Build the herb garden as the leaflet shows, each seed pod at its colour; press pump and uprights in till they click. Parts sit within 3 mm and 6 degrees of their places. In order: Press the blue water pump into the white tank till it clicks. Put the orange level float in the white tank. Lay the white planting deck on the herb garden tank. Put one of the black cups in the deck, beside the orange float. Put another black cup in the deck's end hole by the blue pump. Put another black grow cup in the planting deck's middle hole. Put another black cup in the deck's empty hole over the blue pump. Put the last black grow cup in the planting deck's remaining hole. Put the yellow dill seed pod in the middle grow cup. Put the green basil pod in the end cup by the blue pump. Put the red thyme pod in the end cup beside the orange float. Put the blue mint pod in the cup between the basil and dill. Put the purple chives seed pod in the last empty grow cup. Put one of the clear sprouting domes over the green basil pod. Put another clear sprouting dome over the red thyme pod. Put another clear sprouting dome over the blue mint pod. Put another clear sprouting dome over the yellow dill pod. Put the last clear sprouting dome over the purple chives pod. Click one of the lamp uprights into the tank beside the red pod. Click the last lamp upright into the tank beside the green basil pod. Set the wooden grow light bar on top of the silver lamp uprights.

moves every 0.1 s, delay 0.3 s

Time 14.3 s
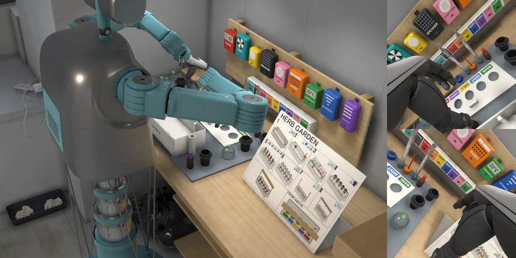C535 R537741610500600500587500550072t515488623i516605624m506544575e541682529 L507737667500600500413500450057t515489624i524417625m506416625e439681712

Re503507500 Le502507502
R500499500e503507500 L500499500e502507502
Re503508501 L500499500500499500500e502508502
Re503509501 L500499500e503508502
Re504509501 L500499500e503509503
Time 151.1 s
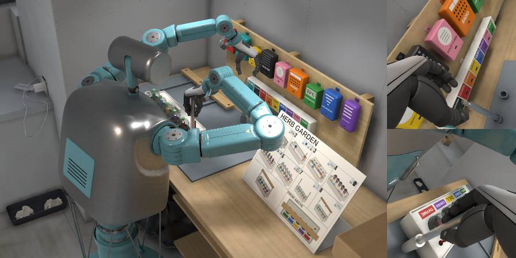C535 R503749635497600504424496564007t513535624i524558626m506556624e563722563 L559736693500600500400500506044t515483625i524423626m506424625e466704689

hold
R501499500t503512496i499495498 L500511500t500496500i500504500m500502500
R501500501t501504499i500498499m500499499e500501499 L500522500t500494500i500506500m500505500e496503508
Rt500499500i500501500m500501500e500501500 L501532501t500494500i500506500e496506510
Rt500499500m500502500 L501536500t500495500i500506500m500505500
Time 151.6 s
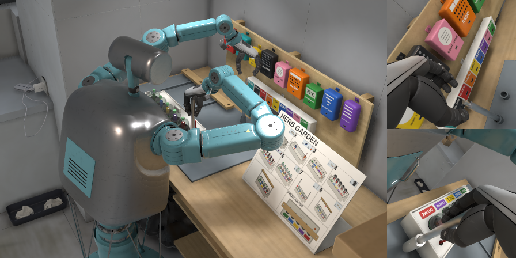C535 R503749635497600503424496564007t513536624i524558626m506556624e563722564 L559736693501600500400500506044t515483625i524424626m506424625e465704690

Rt500499500i500502500m500502500 L501541500500500501500t500495500i500506500m500505500
Rt500498500i500503500m500502500 L500539500t500495500i500506500m500505500
R501501500t501495500i500506500m500506500 L500533500t500495500i500506500m500505500
Rt502489500i500510500m500511501 L500525500t500495500i500506500m500505500
Rt502486500i500514500m500516501 L501515500t499495500i500506500m500505500
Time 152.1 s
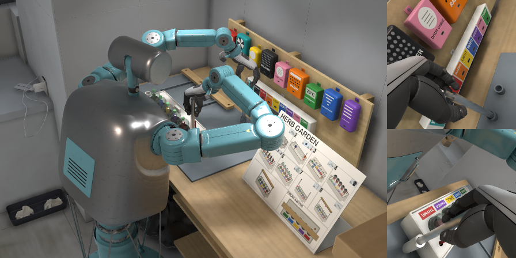C535 R503749635496600503424495564012t513533625i524560626m506558624e563722564 L559753693499600500400499506027t516474625i524433626m506431625e464709695

Lt499495500i500507500m500505500
Lt500495500i500507500m500505500
Li500507499m500505500
Lt500500499i499501499m500505500
Lm500505500
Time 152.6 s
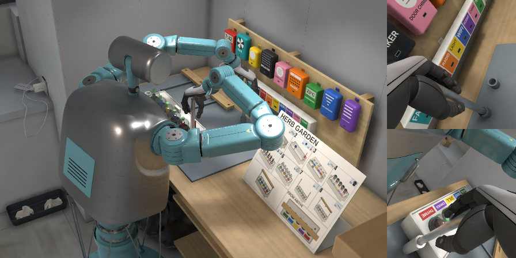C535 R503749635496600502424495565041t515519625i524575626m506575625e563722564 L559762693500600500400499506012t515468625i524442626m506439625e464712697

Lt501494499i499504499m500501500
R502494501 L501494500t501487497i499507498m500501498
R502483501 L500483500t501484496i499509498m500503498
R504468501499503501500 L495471501500502500500e494485498
R507456501499508500500 L485462503500506500500m500506497e487481504
